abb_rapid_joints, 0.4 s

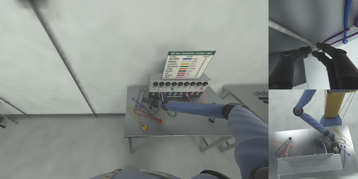R joints 55 45 -96 95 2 -36 10, 882 -164 877, 75 26 -60, -11 96 26, 3, tips 0 -14 175, 15 17 177, -15 6 177. Torso joints 927. Base. Camera 140 -9 1748, 73 -1 -68, -1 -100 0
MoveAbsJ [55.3,44.8,-96.3,95.5,2.1,-35.9,10.4], vmax, fine, tool0;
g_MoveTo 3.0;
Set_thumb [0.0,-14.2,175.3];
Set_index [15.2,16.8,177.4];
Set_middle [-15.2,5.8,176.8];
Set_torso [927.1];
Set_base [0.0,0.0,0.0];

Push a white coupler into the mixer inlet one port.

MoveAbsJ [55.1,44.2,-96.2,94.2,2.1,-34.8,10.3], vmax, fine, tool0;
g_MoveTo 4.6;
Set_thumb [0.0,-16.0,175.4];
Set_index [15.2,18.6,177.2];
Set_middle [-15.2,7.4,176.8];
Set_base [0.0,0.1,0.0];
